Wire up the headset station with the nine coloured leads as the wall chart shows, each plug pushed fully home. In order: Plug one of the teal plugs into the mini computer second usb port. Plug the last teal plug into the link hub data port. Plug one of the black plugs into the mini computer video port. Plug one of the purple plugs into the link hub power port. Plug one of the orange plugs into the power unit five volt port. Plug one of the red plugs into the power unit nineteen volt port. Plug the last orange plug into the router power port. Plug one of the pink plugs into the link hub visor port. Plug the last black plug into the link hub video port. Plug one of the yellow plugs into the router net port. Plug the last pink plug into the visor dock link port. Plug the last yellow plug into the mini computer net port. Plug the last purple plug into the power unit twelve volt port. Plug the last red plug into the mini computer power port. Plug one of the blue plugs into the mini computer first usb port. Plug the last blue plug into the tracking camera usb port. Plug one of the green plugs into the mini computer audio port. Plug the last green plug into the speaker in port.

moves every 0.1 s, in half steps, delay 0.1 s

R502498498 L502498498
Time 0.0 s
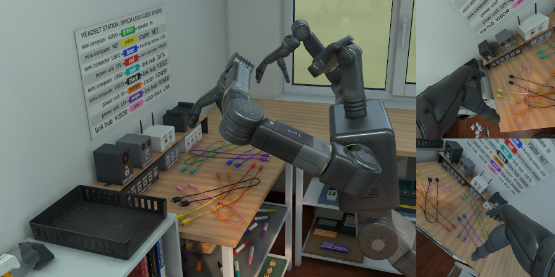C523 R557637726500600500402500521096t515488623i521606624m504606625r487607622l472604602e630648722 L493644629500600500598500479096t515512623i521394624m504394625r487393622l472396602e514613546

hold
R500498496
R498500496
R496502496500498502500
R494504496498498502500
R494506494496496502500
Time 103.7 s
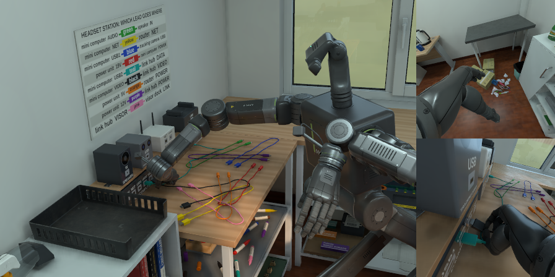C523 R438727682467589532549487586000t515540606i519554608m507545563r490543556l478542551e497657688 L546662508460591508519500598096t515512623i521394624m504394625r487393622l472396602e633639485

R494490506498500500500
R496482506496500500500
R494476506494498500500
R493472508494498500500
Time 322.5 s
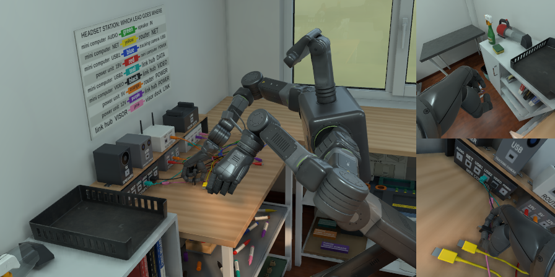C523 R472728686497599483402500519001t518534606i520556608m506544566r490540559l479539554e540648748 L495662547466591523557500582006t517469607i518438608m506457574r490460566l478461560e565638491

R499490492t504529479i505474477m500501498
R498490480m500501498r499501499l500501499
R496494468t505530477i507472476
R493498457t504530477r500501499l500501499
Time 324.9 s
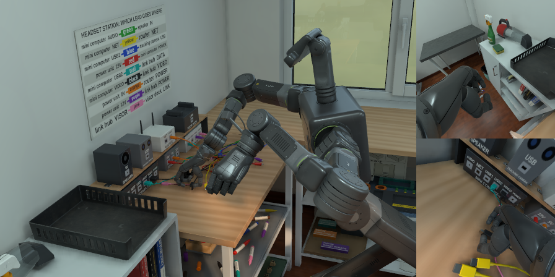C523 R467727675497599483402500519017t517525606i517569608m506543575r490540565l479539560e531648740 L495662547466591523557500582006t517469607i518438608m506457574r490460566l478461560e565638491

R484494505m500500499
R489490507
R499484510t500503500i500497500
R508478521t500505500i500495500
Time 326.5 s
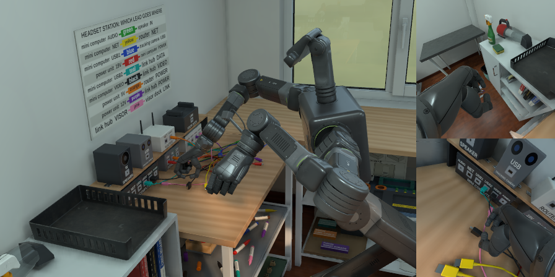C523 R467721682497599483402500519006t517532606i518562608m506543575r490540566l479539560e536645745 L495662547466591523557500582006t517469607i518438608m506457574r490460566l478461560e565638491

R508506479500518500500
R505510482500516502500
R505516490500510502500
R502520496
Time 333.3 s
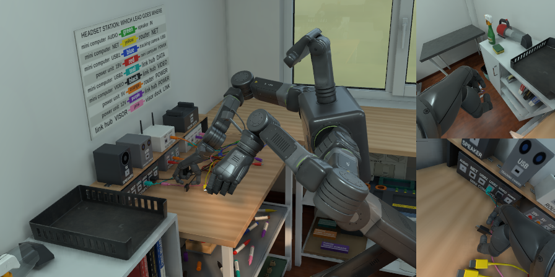C523 R467725673495599484404500529017t517524606i517569608m507543574r490540566l478539560e528645738 L495662547466591523557500582006t517469607i518438608m506457574r490460566l478461560e565638491

R504520500
R504516502
R506508500
hold
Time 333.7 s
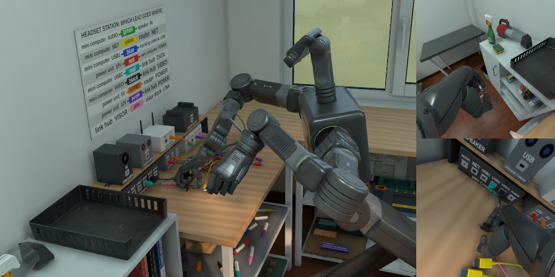C523 R467728673495599484404499529017t517524606i517569608m507543574r490540566l478539560e528647737 L495662547466591523557500582006t517469607i518438608m506457574r490460566l478461560e565638491

R508500499
R510496499m499500501
R512492499m499500501e502490502
R512490499
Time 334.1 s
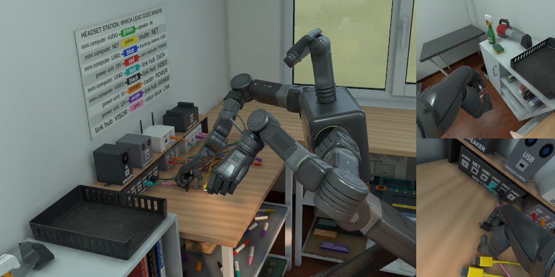C523 R468728673495599484404500529017t517524606i517569608m506543574r490540566l478539560e528647737 L495662547466591523557500582006t517469607i518438608m506457574r490460566l478461560e565638491

R512488497
R512490497
R514490497
R516492497m501500500
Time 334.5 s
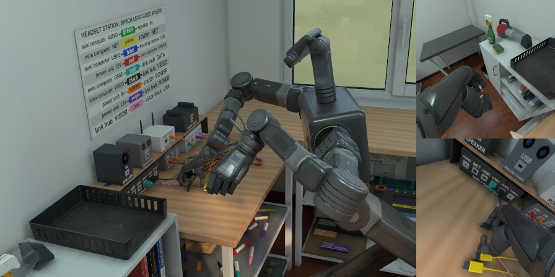C523 R470726672495599484404500529017t517524606i517569608m506543574r490540566l478539560e528646738 L495662547466591523557500582006t517469607i518438608m506457574r490460566l478461560e565638491

R516494497
R516498497
R516502495
R516502497
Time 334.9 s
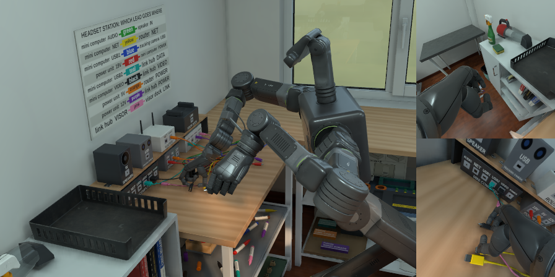C523 R474726672495599484404500529017t517524606i517569608m507543574r490540566l478539560e529646738 L495662547466591523557500582006t517469607i518438608m506457574r490460566l478461560e565638491

R510496501
R504488506t500501500i500498500
R495480518t501505500i501495500
R490472531i501495500
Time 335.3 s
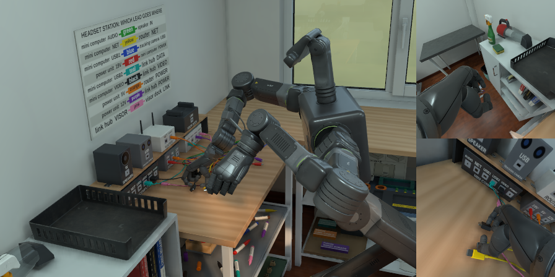C523 R475725671495599484404500529017t517524606i517569608m507543574r490540566l478539560e530646739 L495662547466591523557500582006t517469607i518438608m506457574r490460566l478461560e565638491

R491474537i501495500
R493478538t500502500
R498488526
R499494514t500502500
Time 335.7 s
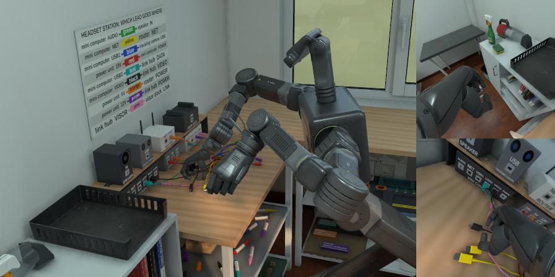C523 R473721679495599484404500529008t518529606i518563608m507543574r490540566l478539560e535643744 L495662547466591523557500582006t517469607i518438608m506457574r490460566l478461560e565638491

Rt500501499i500497498m500500499r500500499l501500499
R500498502t500499500i499500500m499500500r499500500
Rt500501500i500501500r499500500
Rt500501501r500500501
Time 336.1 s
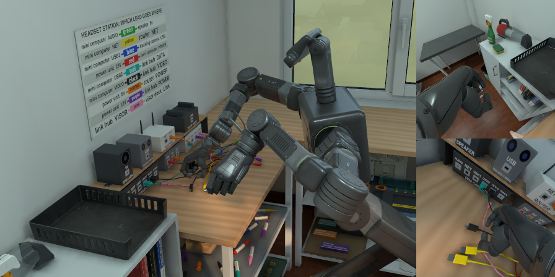C523 R473720680495599484404500529007t518530606i518562608m506543574r490540566l479539559e535643744 L495662547466591523557500582006t517469607i518438608m506457574r490460566l478461560e565638491

hold
R500500498500496500500t500495500i499505500
R493504489500492500500t500493500i499507500
R487510481500486500500
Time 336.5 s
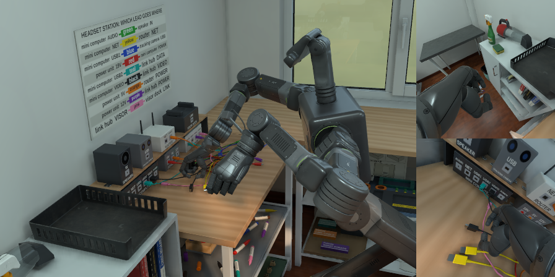C523 R472721679496599484404500526012t517528606i518567608m506543574r490540566l479539559e535643744 L495662547466591523557500582006t517469607i518438608m506457574r490460566l478461560e565638491

R484514475498478500500e485500487
R484518477498478500500e485500487
R489516485500486502500
R495516492500492500500
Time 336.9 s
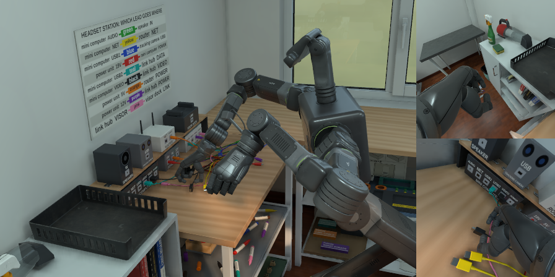C523 R469724675498599483401500515017t518525607i517570608m506543574r490540566l479539559e532643742 L495662547466591523557500582006t517469607i518438608m506457574r490460566l478461560e565638491

R498518498
R500522502
R502520502
R500514500
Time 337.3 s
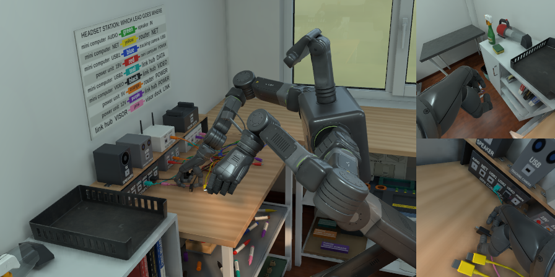C523 R468729674498599483401500512017t518525607i517570608m506543574r490540566l479539559e531646740 L495662547466591523557500582006t517469607i518438608m506457574r490460566l478461560e565638491

R498506500
R496498502
R496492502
R496488502
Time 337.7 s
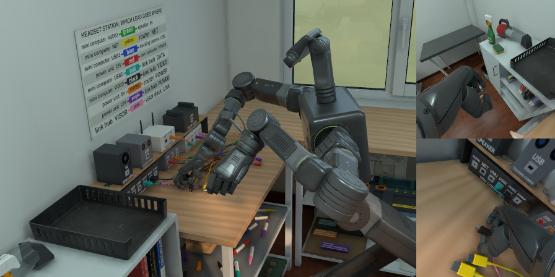C523 R468729674498599483401500512017t518525607i517570608m506543574r490540566l479539559e530646740 L495662547466591523557500582006t517469607i518438608m506457574r490460566l478461560e565638491

R494486502
R492486501
R490488503
R490490503
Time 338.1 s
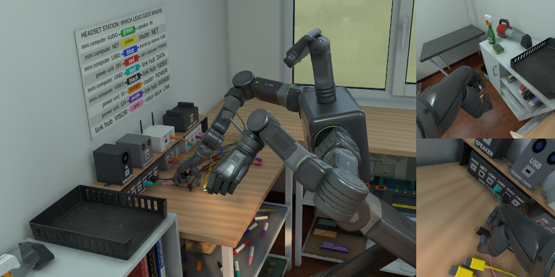C523 R466727674498599483401500512017t518525607i517570608m506543574r490540566l479539559e530645740 L495662547466591523557500582006t517469607i518438608m506457574r490460566l478461560e565638491

R488492503
R486494503
R484496503
R484496503
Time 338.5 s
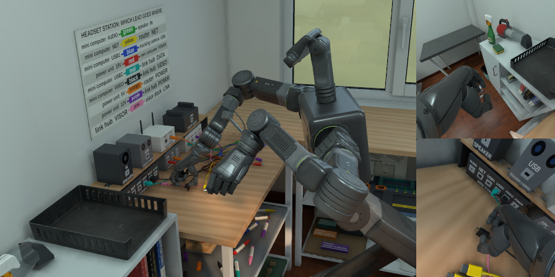C523 R463726675498599483401500512017t518524607i517570608m506543574r490540566l479539559e529644739 L495662547466591523557500582006t517469607i518438608m506457574r490460566l478461560e565638491

R486500503
R488502503
R490504503
R492502501
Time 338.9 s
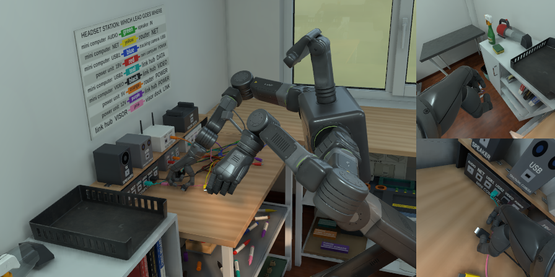C523 R460727675498599483401500512017t518524607i517570608m506543574r490540566l479539559e528644738 L495662547466591523557500582006t517469607i518438608m506457574r490460566l478461560e565638491

hold
hold
R502498502
hold
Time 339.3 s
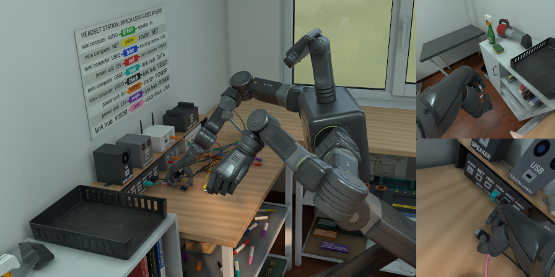C523 R459727675498599483401500512017t518524607i517570608m506543574r490540566l479539559e528645737 L495662547466591523557500582006t517469607i518438608m506457574r490460566l478461560e565638491

hold
hold
hold
R502500502
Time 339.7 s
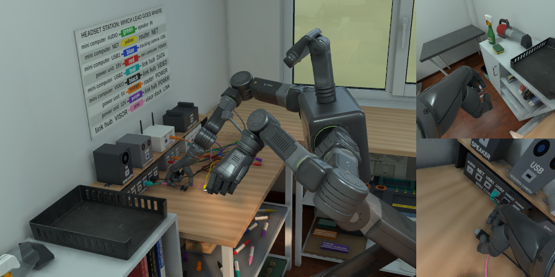C523 R459727675498599483401500512017t518524607i517570608m506543574r490540566l479539559e528645737 L495662547466591523557500582006t517469607i518438608m506457574r490460566l478461560e565638491

hold
hold
R506498502500506502500t500502500i500498500
R508498505500510502500t500505500i500495500
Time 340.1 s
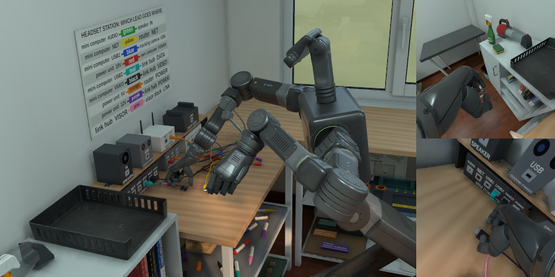C523 R459727675498599483401500513017t518525606i517570608m506543574r490540566l479539559e528645737 L495662547466591523557500582006t517469607i518438608m506457574r490460566l478461560e565638491

R510498505500512500500
R510498505500512500500i501495500
R512498505500512500500i501495500
R512498505500512500500t500501500i501495500
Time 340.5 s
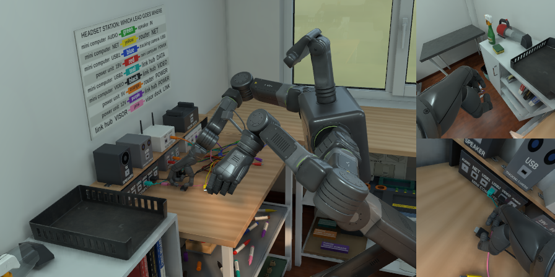C523 R461727676496599483402500522008t518530606i518564608m506543574r490540566l479539559e528646738 L495662547466591523557500582006t517469607i518438608m506457574r490460566l478461560e565638491

R514498505500512500500t499501500i500495500
R512498507500512500500t499503500i500495500
R513498509500512500500t500503500i500495500
R513498513500510500500t500504500
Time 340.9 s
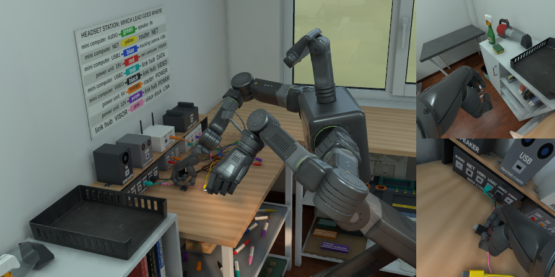C523 R463727677495599484404500529004t517532606i518559608m506543574r490540566l479539559e529646738 L495662547466591523557500582006t517469607i518438608m506457574r490460566l478461560e565638491

R513498515500508500500
R511500517t500503500e508494507
R507504511t500503500
R504504506t500503498i501494497r500500499
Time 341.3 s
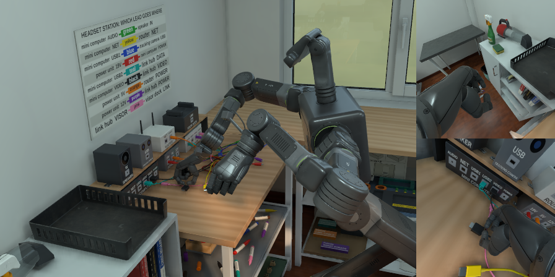C523 R465727680494599484406500533000t517536606i518557608m506543574r490540566l479539559e530646740 L495662547466591523557500582006t517469607i518438608m506457574r490460566l478461560e565638491

R502506502t502513492i503485491m501500497r500500497l500500498
R502506498t503518488i505480486
R499504492t502513492i503489492m500500497r500500497l501500497
R497500488t500498502i499506503m500500502r500500502l500500502
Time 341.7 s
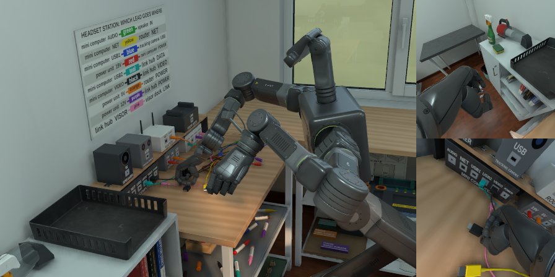C523 R464729680495599484406500533000t518540604i520551605m507543571r490540564l479539557e530646739 L495662547466591523557500582006t517469607i518438608m506457574r490460566l478461560e565638491

R497500486r500500502l500500502
R497500484
R495500484t500497502m500500501l500500501
R495500486r500500501
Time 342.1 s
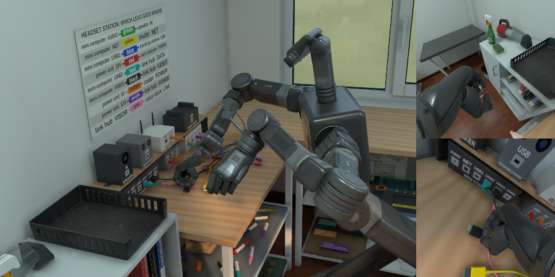C523 R464729677495599484406500533000t517539605i519556608m507543574r490540565l479539559e528647737 L495662547466591523557500582006t517469607i518438608m506457574r490460566l478461560e565638491

R499500492t500497503
R500500496
hold
R502502498t501497503
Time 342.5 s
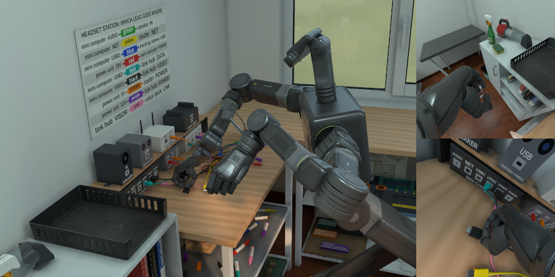C523 R463728676494599484406500533000t517538606i519556608m507543574r490540566l479539560e527647736 L495662547466591523557500582006t517469607i518438608m506457574r490460566l478461560e565638491

hold
hold
hold
hold
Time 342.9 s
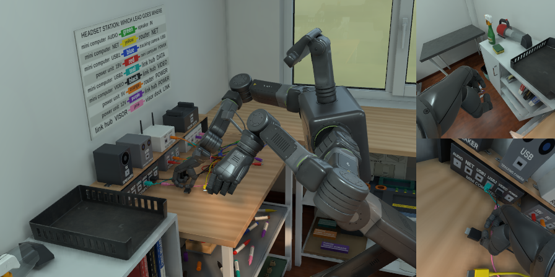C523 R463729676495599484406500533000t517537607i519556608m507543574r490540566l479539560e527647736 L495662547466591523557500582006t517469607i518438608m506457574r490460566l478461560e565638491

Rt501498501
R504496502t501496501i500502500
R506492504500498500500
R512490501500496502500t500496500
R518492497500492502500t500499499
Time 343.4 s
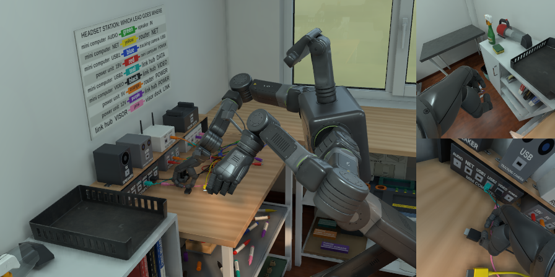C523 R463728676495599484405500532001t518534608i519558608m507543574r490540566l479539560e528646737 L495662547466591523557500582006t517469607i518438608m506457574r490460566l478461560e565638491

R522496496500492500500t499502499
R521498494500492500500
R512498495500494500500
hold
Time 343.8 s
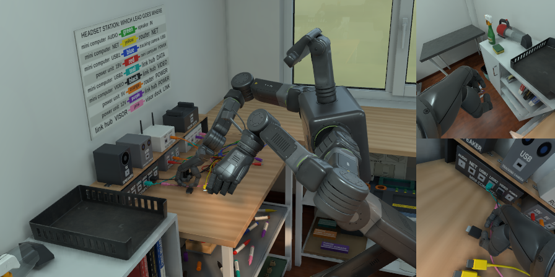C523 R467727675495599484404500528001t517535607i519558608m507543574r490540566l479539560e529646738 L495662547466591523557500582006t517469607i518438608m506457574r490460566l478461560e565638491

hold
hold
R504502504500506500500
R504506504500510500500
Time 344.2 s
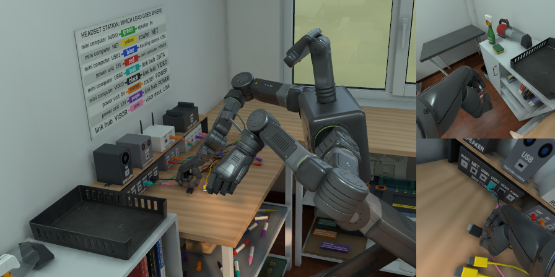C523 R467728675495599484404500527000t517536607i519558608m507543574r490540566l479539560e529646739 L495662547466591523557500582006t517469607i518438608m506457574r490460566l478461560e565638491

R504508502500508500500
R502510500500504500500
R502510498
R500510498t501499501
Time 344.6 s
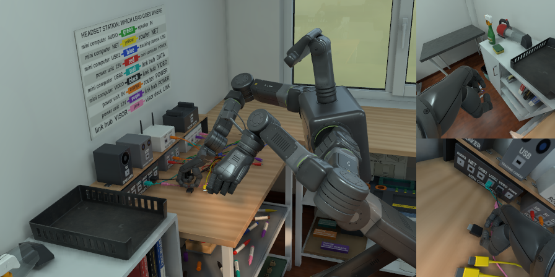C523 R468729675494599484405500531000t517537605i519558608m507543574r490540566l479539560e529647738 L495662547466591523557500582006t517469607i518438608m506457574r490460566l478461560e565638491

Rt501502501i500495500
Rt501502502
R500508500i500495500
Ri500496499
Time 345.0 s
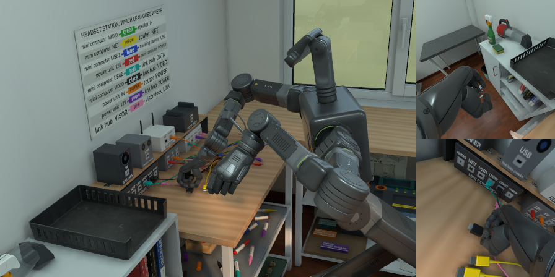C523 R468729675494598484405500531000t517539604i519554608m507543574r490540566l479539560e529648738 L495662547466591523557500582006t517469607i518438608m506457574r490460566l478461560e565638491

Rt500500502
Rt500500502
Rt500501502
hold
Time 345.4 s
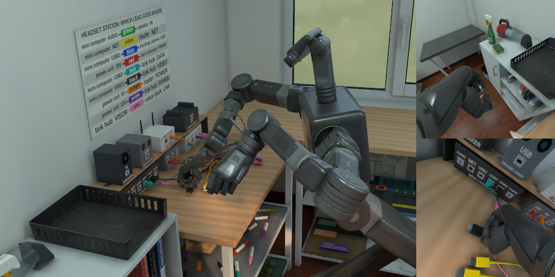C523 R467729675494599484405500532000t517541604i519553608m507543574r490540566l479539560e529648738 L495662547466591523557500582006t517469607i518438608m506457574r490460566l478461560e565638491

Rt500501502
Rt501503499i501493496m500501499r500501499l500500499
Rt503513492i504483488m500500497r500500497l501500498
Rt505522483i506475479m500500497l501500497
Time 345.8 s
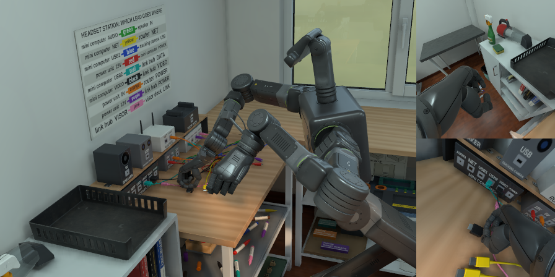C523 R467729675494599484405500532000t517542604i519553608m507543573r490540566l478539559e529648738 L495662547466591523557500582006t517469607i518438608m506457574r490460566l478461560e565638491

Rt505523481i506475478m500500497r500500497l501501497
R504496500500494500500t506526479i507475477m500500497r500500497
R504488502500492500500t505525479i506476478l500500498
R506488502t504517487i504483486m500499500r499500500l501500500
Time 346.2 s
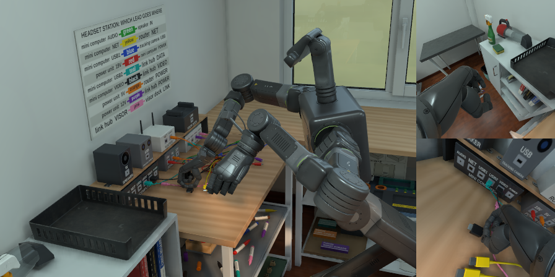C523 R468729675495599484405500530000t517543605i519551607m507543570r490540562l479540556e529647738 L495662547466591523557500582006t517469607i518438608m506457574r490460566l478461560e565638491

R508490503t502501497i501499496m500500502r500500502l500500502
R512496499t501490502i499510500l500500504
R512496499t500489503i498511501m500500502r500500502
R510498497500498500500m499500504r500500502
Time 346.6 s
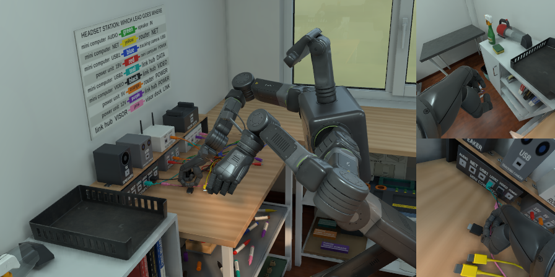C523 R469727675495599484404500528000t518539605i519556606m507543570r490540564l479540558e530647739 L495662547466591523557500582006t517469607i518438608m506457574r490460566l478461560e565638491

R508500499t500496500r500500502
Ri500501500
Rt500499499
hold
